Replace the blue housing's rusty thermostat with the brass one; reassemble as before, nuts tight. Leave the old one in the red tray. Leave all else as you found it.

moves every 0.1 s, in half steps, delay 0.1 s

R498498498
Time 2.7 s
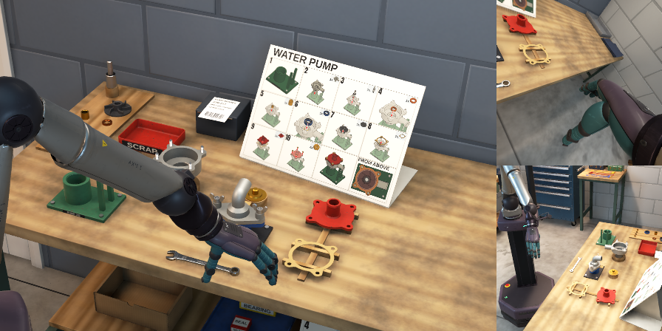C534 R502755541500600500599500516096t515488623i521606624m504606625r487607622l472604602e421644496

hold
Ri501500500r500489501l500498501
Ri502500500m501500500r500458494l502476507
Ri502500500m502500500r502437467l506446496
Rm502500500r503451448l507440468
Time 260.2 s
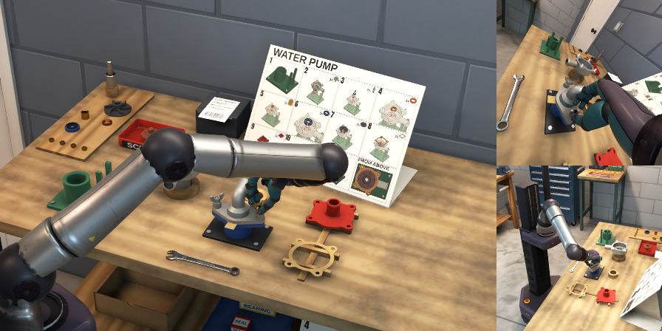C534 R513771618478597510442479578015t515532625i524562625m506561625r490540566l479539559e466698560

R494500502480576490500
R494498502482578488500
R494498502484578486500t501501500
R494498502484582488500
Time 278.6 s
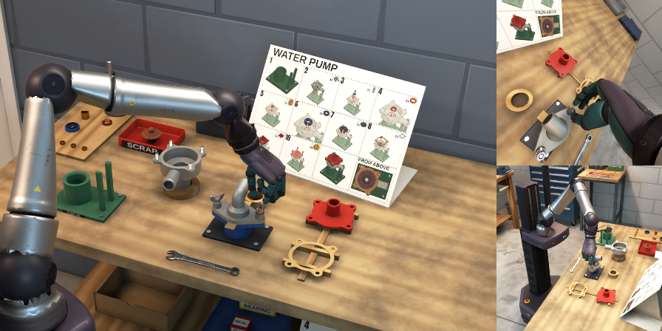C534 R513766620482598506598518502014t516532625i523562626m506561625r490541566l479540559e413686593

R492496498512374476500
R492494498510376476500e563454384
R494494498510378480500
R496494496510376484500
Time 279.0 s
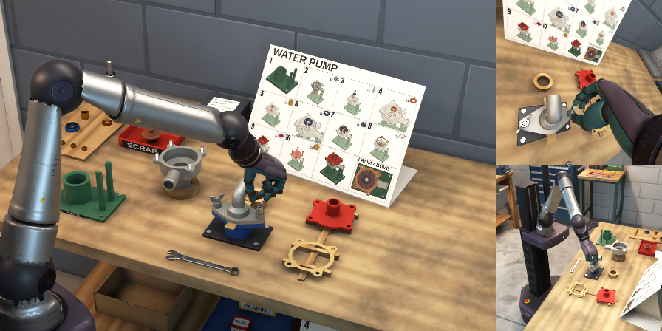C534 R513766619491600502575506565015t515532625i523562626m506562625r490541566l479540559e423676573

R498496496514364492500
R500496494514368496500
R502496494514404500500
R500496494510446500500
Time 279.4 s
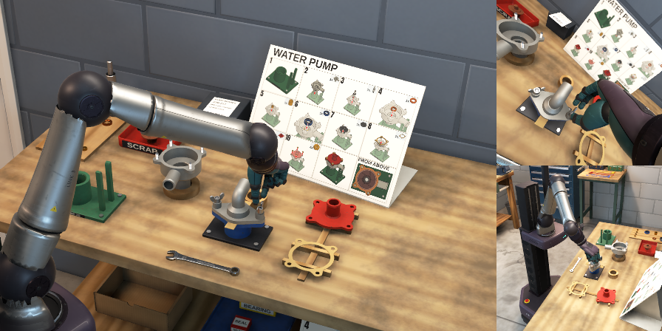C534 R513766619493600502517500599015t515532625i523562626m506562625r490541566l479540559e437680568

R498496496
hold
hold
R500500498506476504500
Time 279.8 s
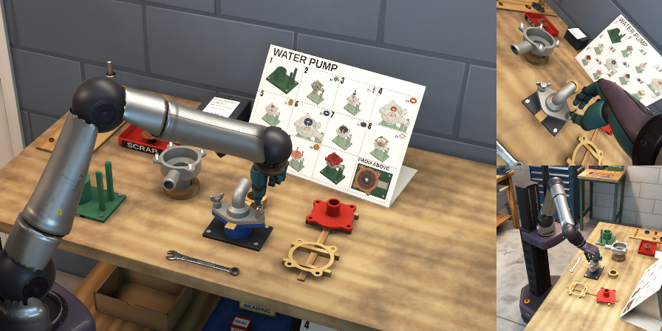C534 R512766619493600503507497600015t515532625i523562626m506562625r490541566l479540559e440681567

R502500496510452508500e556536508
R504500494514432512500
R504500494516424514500
R502498494518424512500
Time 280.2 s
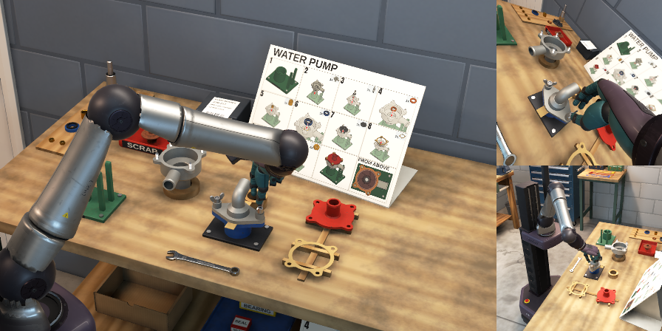C534 R513766619486599506477491597015t515532625i523562626m506562625r490541566l479540559e450687568

R502498494520424510500
R502498494522424510500
R504500494522428510500
R502502494516448508500
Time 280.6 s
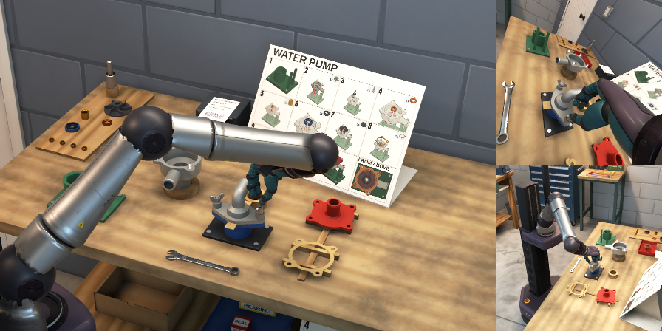C534 R513765618478597510440478577015t515532625i523562626m506562625r490541566l479540559e463699568

hold
R498498498504488502500
hold
R498498500
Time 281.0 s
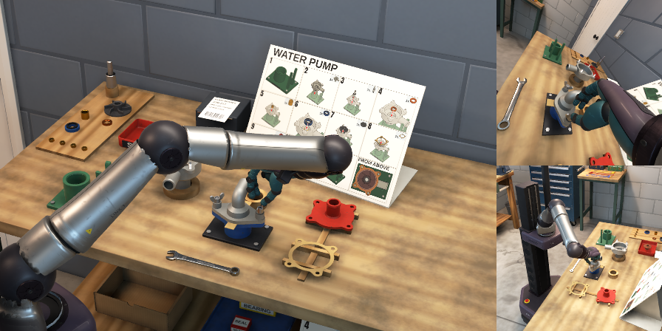C534 R513766618474596511431474568015t515532625i523562626m506562625r490541566l479540559e467704569

hold
R498512498
R498534498
R498544500496514498500e494496510
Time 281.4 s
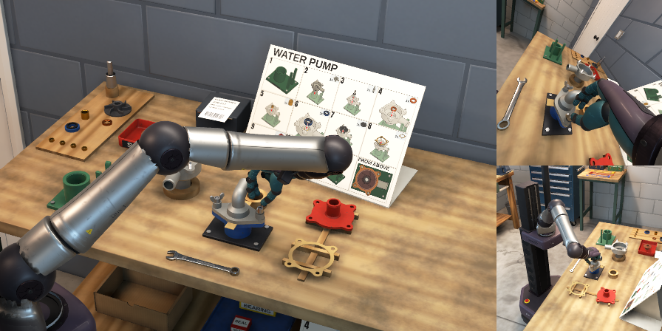C534 R513767618474596511431474568015t515532625i523562626m506562625r490541566l479540559e468704569

R496534500488536494500
R494516502482558492500
R492504500478570492500
R494500500480576492500
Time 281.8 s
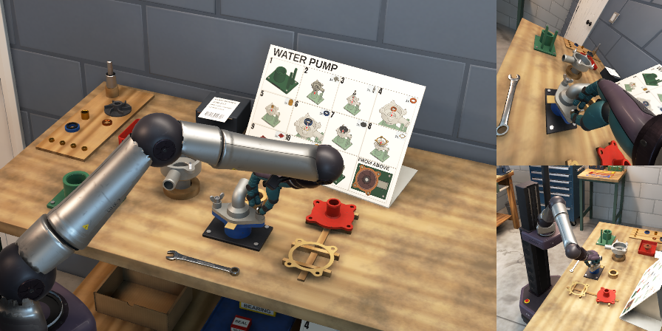C534 R513772618480598509450482585015t515532625i523562626m506562625r490541566l479540559e461697569

R494500502482578490500
R496498502484578486500
R496498502482578486500
R496498504482590488500e400444507
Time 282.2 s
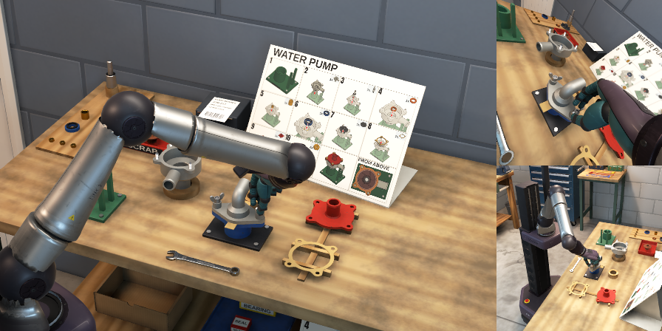C534 R513772619488599505490493599016t514531625i523562626m506562626r490541566l479540559e448686568

R496498504482614492500
R498498504486630496500t501502499m500499499
R500498502490634502500
R502498500492628506500e404488548
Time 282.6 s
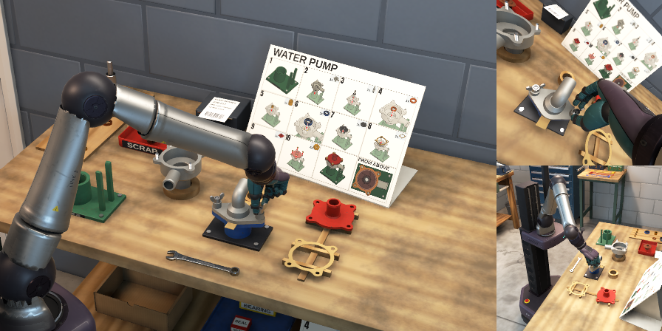C534 R513773619492600502553503585016t514531624i523562626m507563625r490541566l479540559e431678571

R506496502494622510500t502502500
R506496502492616516500m499498499
R508498500492614518500t502501500m499497499e429554624
R508498500488620516500e429584646
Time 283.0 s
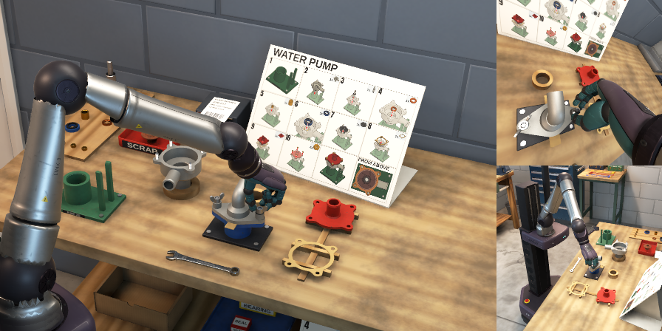C534 R513773620485599505593512534015t515532624i523562626m506563625r490541566l479540559e419681584

R506498500482628512500e437612656
R504496500478638508500m500498500
R504496498476646508500
R504496498474654502500
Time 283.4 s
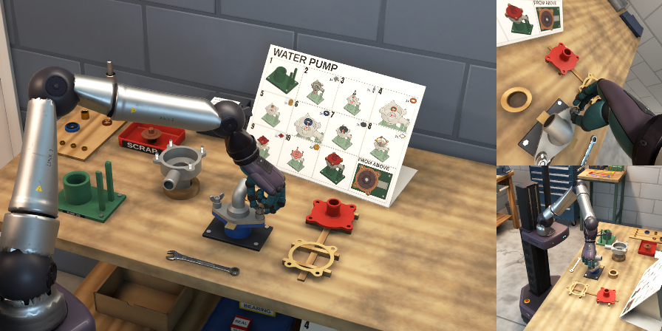C534 R514772620483598507591518462016t515531624i523562626m506563626r490541566l479540559e411700608

R502498496474654496500t502502500e564644582
R500500496478618494500
hold
R500484496500492504500
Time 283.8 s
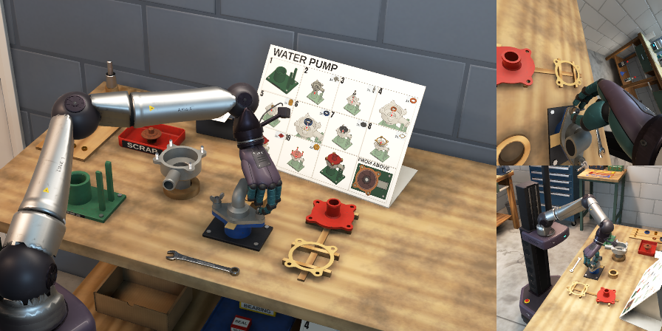C534 R515772620490599505545509411015t515532625i523562626m506562626r490541566l479540559e419718618

R500464498514424508500m500497499
R498456498522376506500e442382438
R496466498524354500500t499500500m500499500
R496482498524350494500m500502501
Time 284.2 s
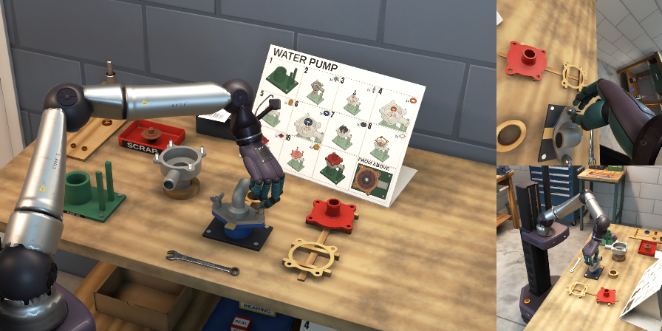C534 R514767620483598507582518446013t517533624i523562626m506560625r490541566l479540559e412703610

R494494498524352488500
R494496498520360484500t499499500
R492496498514368480500
R492494498512374476500e557428366
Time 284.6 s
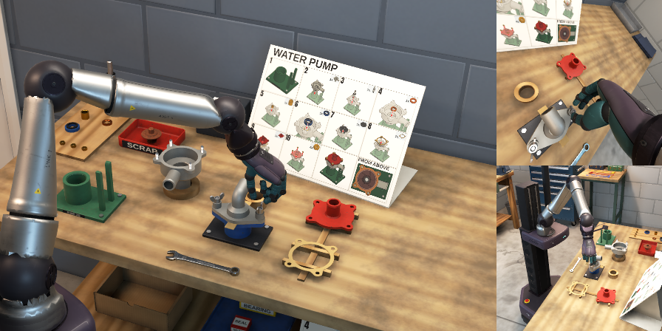C534 R513766620484599505596515523014t515532625i523562626m506562626r490541566l479540559e415682587

R492494498510376478500
R494494496510378480500
R496496496510372486500
R498496496514362492500
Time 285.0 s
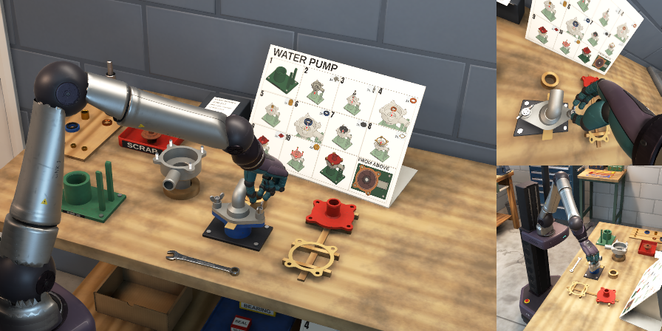C534 R512766619492600501561504579015t515532625i523562626m506562626r490541566l479540559e426677572

R502496494518362498500e618542485
R504494492522380504500
R504496490522400510500
R502496492520412514500
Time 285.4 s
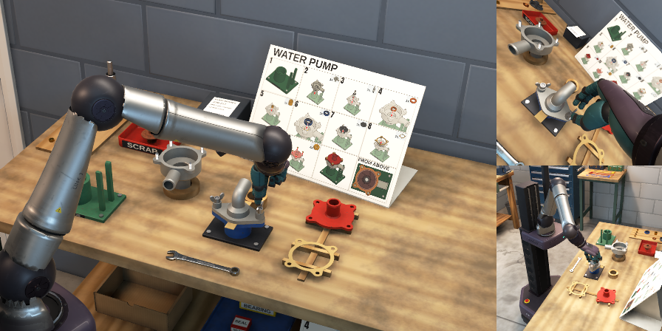C534 R513766619491599504496496600015t515532625i523562626m506562626r490541566l479540559e443683570

R502498492520418514500
R504500492520422512500
R504500492522424510500
R504500494522424510500
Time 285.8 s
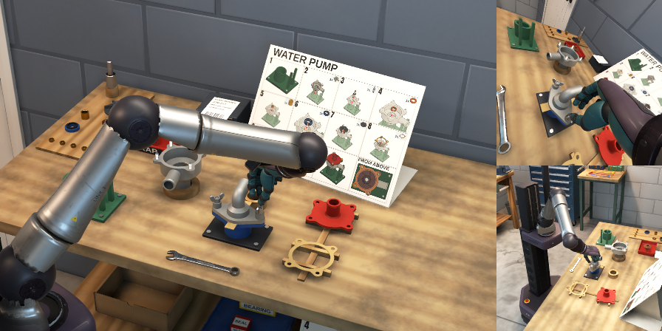C534 R513766618481598508454484587015t515532625i523562626m506562626r490541566l479540559e458694570

R502510494520434510500
R502534496512456506500
R500544496504490502500e518528512
R496536500492526496500
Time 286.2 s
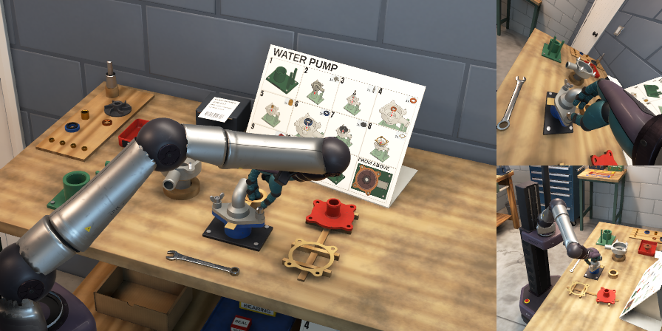C534 R513770618475596510432475569015t515532625i523562626m506562626r490541566l479540559e467704571

R494518502484554494500
R492504502480570492500
R494500502480576492500
R494500500482578490500
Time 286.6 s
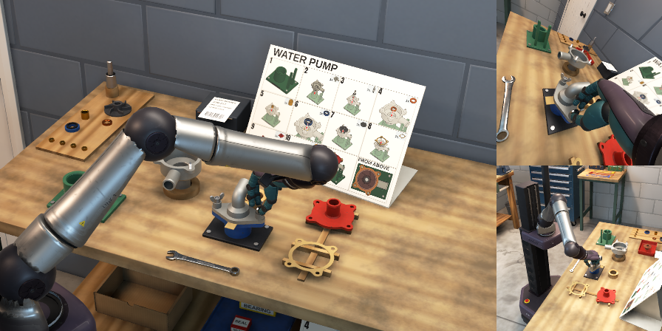C534 R513772618481598508458485589015t515532625i523562626m506562626r490541566l479540559e458695571

R494498502482578488500
R494498502482578486500m500499499e410438504
R496498502482588488500
R498498504484612492500t502501500
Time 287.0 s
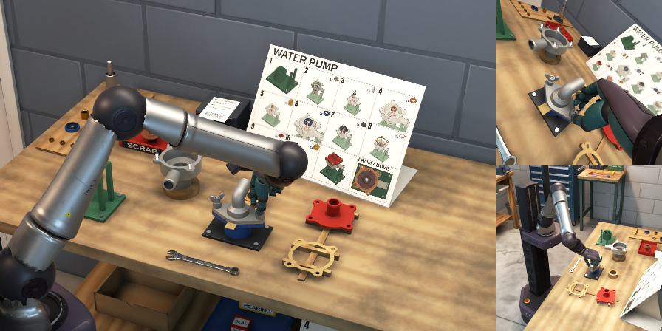C534 R513772619490599504500496600016t514531625i523562626m506562625r490541566l479540559e444684571

R498498502486630496500
R500498502488634502500t502502500e390468525
R502498500492630506500
R504498502492622510500t502502499e410510576
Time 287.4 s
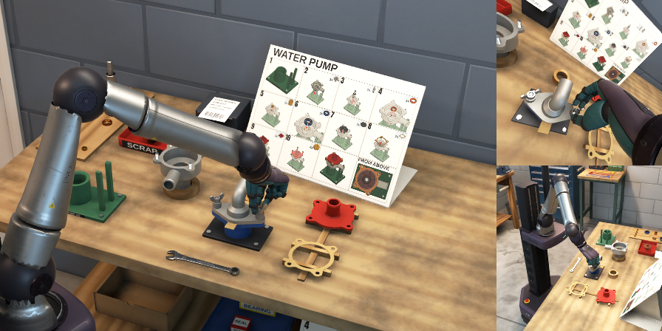C534 R513773619491600502566504575016t514532625i523562626m506563625r490541566l479540559e427678574

R506498502492618514500m500498499
R508498502492618518500m500497499
R508498500488624516500t502501500e427590646
R506496500484630512500e437620656
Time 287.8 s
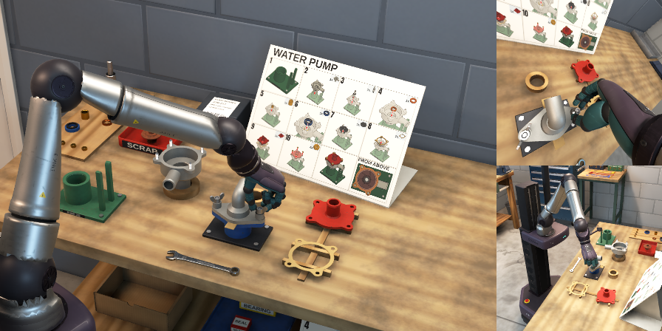C534 R513773620484598506597515519016t515531624i523562626m506562625r490541566l479540559e415685591

R506496500478638510500m500498500
R504494500476646508500
R504496498474654502500
R502498496474654496500t501503500e566642576
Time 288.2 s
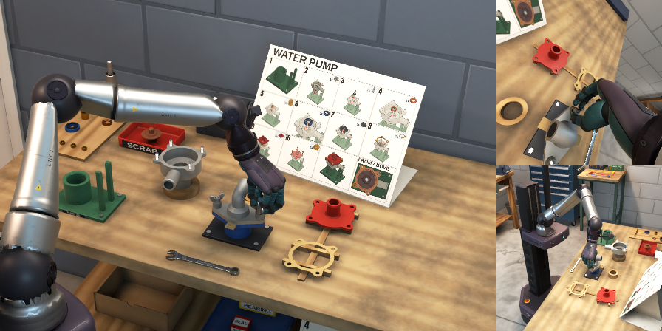C534 R514772620484598507580517443016t515531624i523562626m507562625r490541566l479540559e412707613

R500502494478620494500
R500502494486568496500t501503499
R500486496500492504500
R500464498514424508500
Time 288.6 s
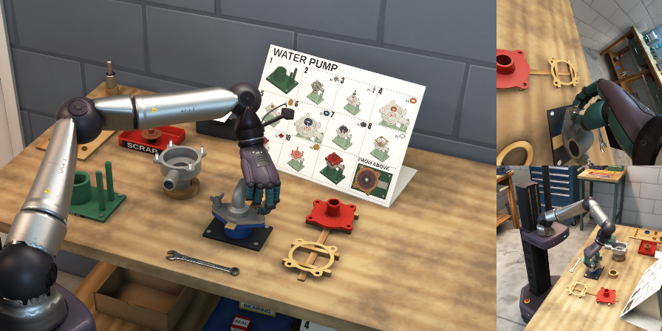C534 R515772620490599504545509411014t515532624i523562626m507562625r490541566l479540559e419720619

R498456498522376506500e440382442
R496464498524354500500t500499500
R494482498524350494500m500501500
R494494498524352490500t499498501
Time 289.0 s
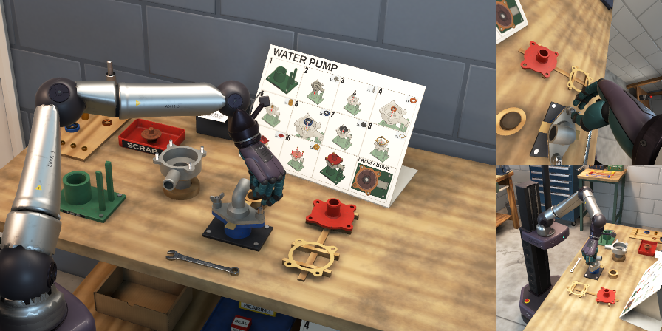C534 R514766620482598507592519465013t516533624i523562626m507560625r490541566l479540559e410699607

R494498498520360484500
R494496498516368478500m500501500e547396350
R492494498512374476500
R492494498510376478500
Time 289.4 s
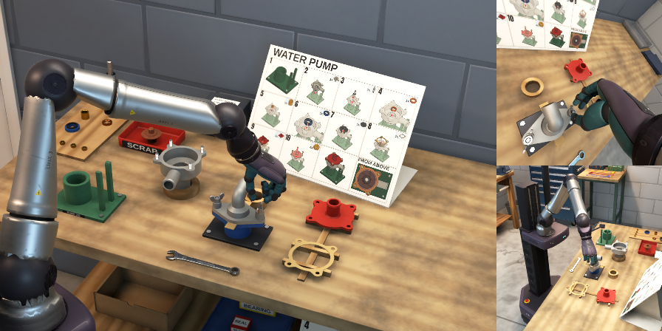C534 R513767620486599504591511540015t515532625i523562626m507562625r490541566l479540559e416681584

R494494496510374480500e578474410
R496494496512368486500
R498494496514358492500
R500494494514376498500
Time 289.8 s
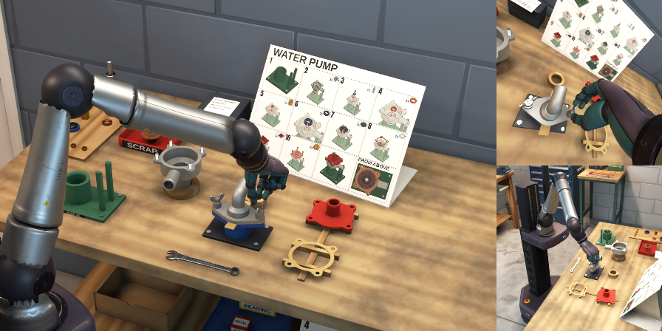C534 R512766619493600500543503590015t515532625i523562626m507562625r490541566l479540559e430678572

R502496494512418500500
hold
hold
hold
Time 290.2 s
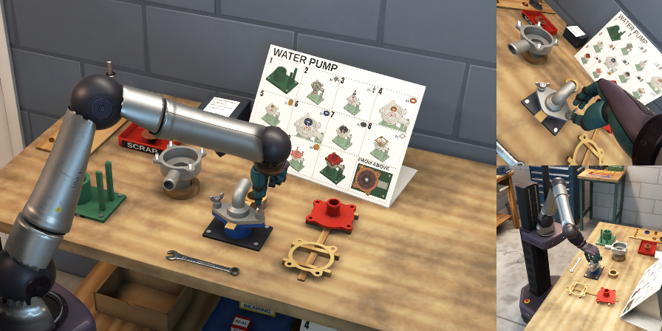C534 R513766619493600503509498600015t515532625i523562626m507562625r490541566l479540559e439681571

hold
R500500498506474504500
R500500496512450508500
R504500494516430512500
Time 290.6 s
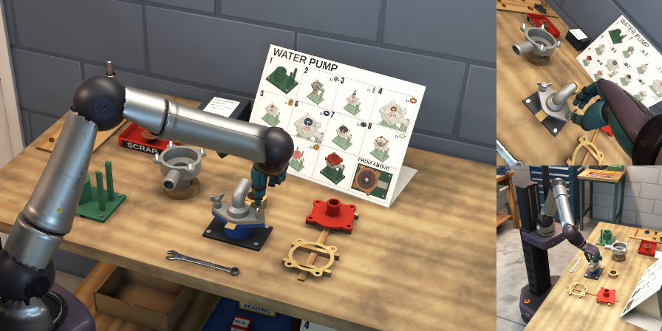C534 R512766619491599504498496600015t515532625i523562626m507562625r490541566l479540559e442683571

R504500492516424514500e590562508
R504498492518424512500e588568510
R502500494520424510500
R502500494522424510500
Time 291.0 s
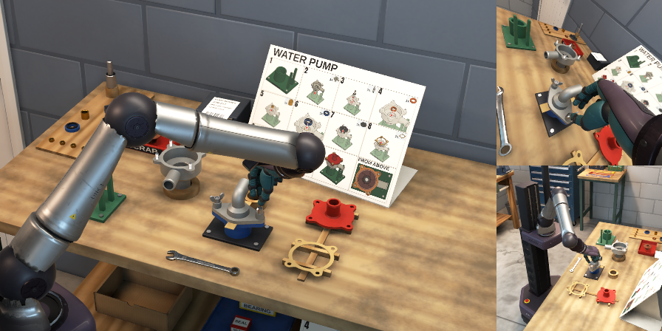C534 R513766618482598508457485589015t515532625i523562626m507562625r490541566l479540559e456693571

R502500494522428510500
R502500494516448508500
hold
hold
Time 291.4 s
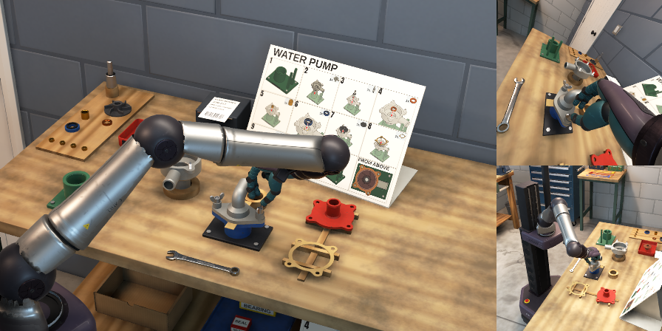C534 R513766618475596510432475569015t515532625i523562626m507562625r490541566l479540559e466703572

hold
hold
R498522500
R498540500498506498500
R496542502486544494500
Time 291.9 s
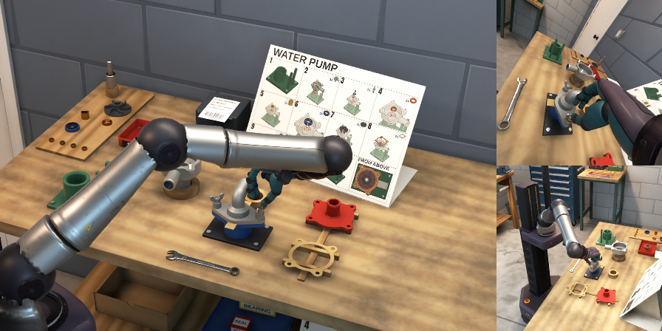C534 R513767618474596510432474568015t515532625i523562626m507562625r490541566l479540559e467704572

R494528504474588488500e418418504
R490510504466624484500e372384505
R490500504466642480500
R492498504470648482500
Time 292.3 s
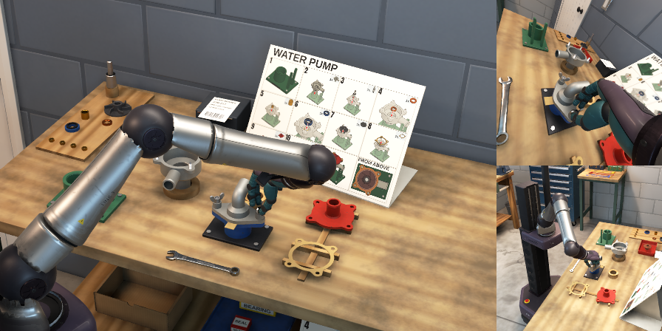C534 R513773619484598506469489594016t514531625i523562626m507562625r490541566l479540559e451690573

R496498502478650488500
R498498500484646494500t502502499
R500498500490638500500t503502499e384470531
R500496500494606502500m499498500
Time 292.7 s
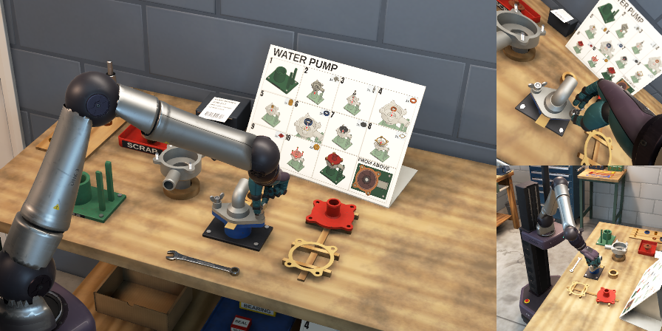C534 R513773619492600501548502588016t513531624i523562626m507563625r490541566l479540559e429679574

R500494502498564500500t503502500
hold
Rt503502500m500497499
hold
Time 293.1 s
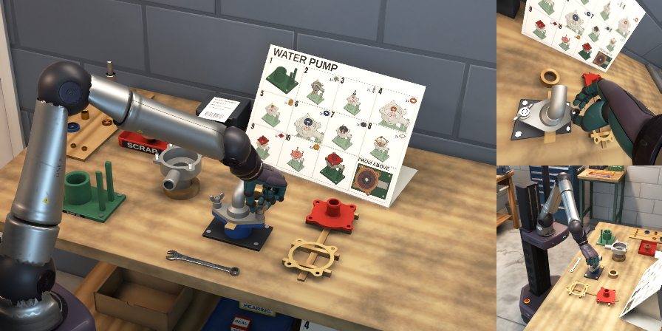C534 R513773620492600503576504564016t515531624i523562626m506563626r490541566l479540559e422679578

R500498500m500497499
hold
R498498498500478500500t502490500i500512500m500510500
R496498496502438496500t502474499i500524500m500524499
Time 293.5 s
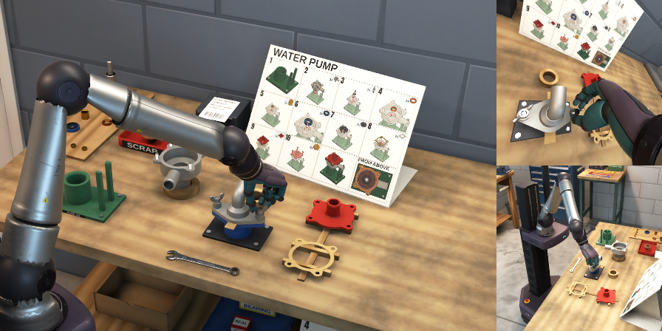C534 R513772620493600503576504564016t515531625i523562626m506562626r490541566l479540559e423679577

R496492496504404494500t502467498i500525500m500528499
R500482494506396494500t499481499m500517499
R500472494508408496500t498495500m500506500
R500462496506438498500t499503501
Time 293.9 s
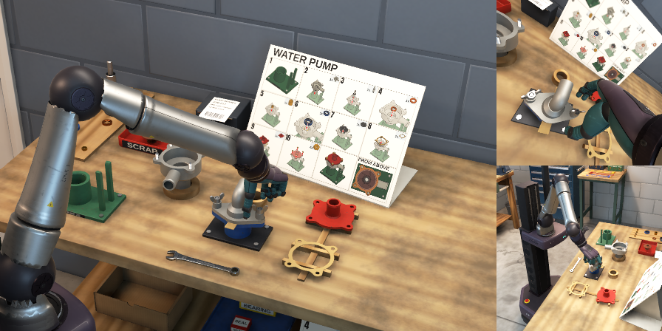C534 R512771619494600501539502592073t517501624i523589626m506589625r490541566l479540559e433679572

R498450496504460500500t499503501e518504494
R498434498502472500500e504500496
R498422496502476500500e498498494
R496414496
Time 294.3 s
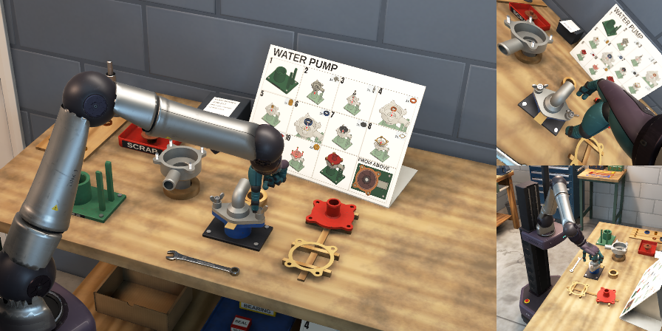C534 R512763619495600502515499599070t515504625i523589626m506590625r490541566l479540559e435680570

R484414490500492500500
R456416482498500498500
R426424472498506496500
R402438463498508496500
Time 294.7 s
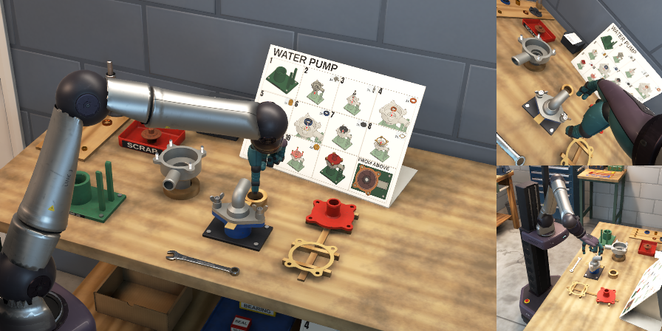C534 R509749618495600501510499600070t515505625i523589626m506590625r490541566l479540559e428675565

R392450459498508496500
R394460459498508496500
R402466463498508496500
R416474466498506496500
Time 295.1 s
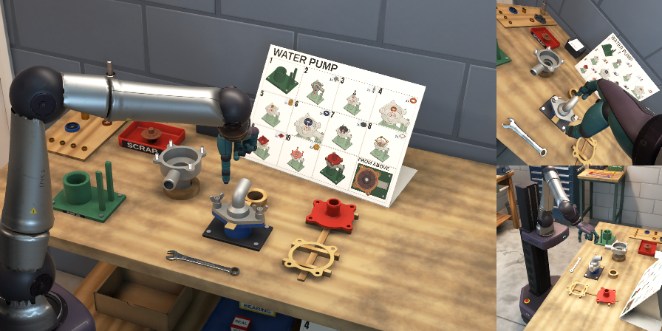C534 R492741612498600500515500599070t515505625i523589626m506590625r490541566l479540559e411669551

R436480474500504496500
R462488482
R482494490500502500500
hold
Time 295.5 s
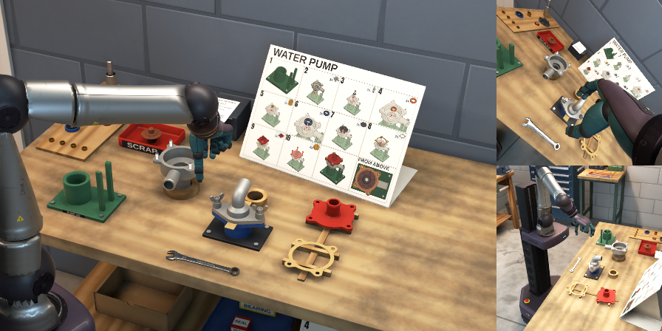C534 R483738608500600500517500598070t515505625i523589626m506590625r490541566l479540559e404668542

hold
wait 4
R502498498
hold
hold
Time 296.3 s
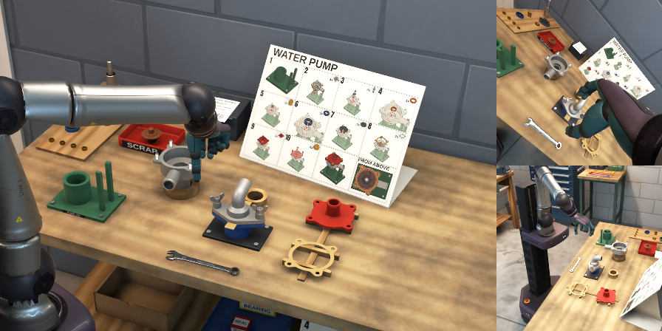C534 R482738608500600500518500598070t515505625i523589626m506590625r490541566l479540559e404668542

hold
hold
hold
hold
